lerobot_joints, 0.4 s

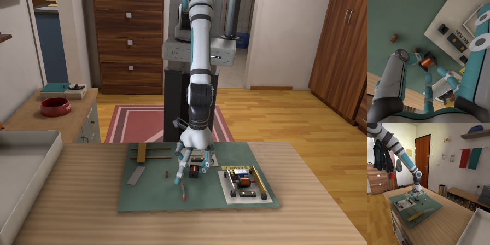R joints -12 58 82 1 39 -78, 671 142 50, 0 0 -100, 1 100 0, 44, tips 0 -30 147, 113 -37 129, 18 24 146, -18 24 147, -112 -36 129. Torso joints 749. Base. Camera 1459 221 618, -88 -14 -46, -18 98 4
{"j1.pos": -12.0, "j2.pos": 57.9, "j3.pos": 81.8, "j4.pos": 1.0, "j5.pos": 39.5, "j6.pos": -78.0, "grip.pos": 28, "thumb_x.pos": 0.0, "thumb_y.pos": -30.0, "thumb_z.pos": 146.6, "index_x.pos": 112.5, "index_y.pos": -36.7, "index_z.pos": 129.0, "middle_x.pos": 17.6, "middle_y.pos": 23.9, "middle_z.pos": 146.4, "ring_x.pos": -17.8, "ring_y.pos": 24.0, "ring_z.pos": 146.6, "little_x.pos": -112.2, "little_y.pos": -36.2, "little_z.pos": 129.4, "t1.pos": 749.1, "forward.pos": 0.0, "left.pos": 0.0, "turn_left.pos": 0.0}

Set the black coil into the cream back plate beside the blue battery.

{"j1.pos": -12.0, "j2.pos": 59.7, "j3.pos": 80.9, "j4.pos": 1.0, "j5.pos": 38.4, "j6.pos": -78.3, "grip.pos": 28, "thumb_x.pos": 0.0, "thumb_y.pos": -30.2, "thumb_z.pos": 147.1, "index_x.pos": 112.6, "index_y.pos": -36.5, "index_z.pos": 129.0, "middle_x.pos": 18.1, "middle_y.pos": 24.0, "middle_z.pos": 146.4, "ring_x.pos": -18.1, "ring_y.pos": 24.2, "ring_z.pos": 146.8, "little_x.pos": -112.5, "little_y.pos": -36.2, "little_z.pos": 129.2, "t1.pos": 749.1, "forward.pos": 0.1, "left.pos": 0.0, "turn_left.pos": 0.0}
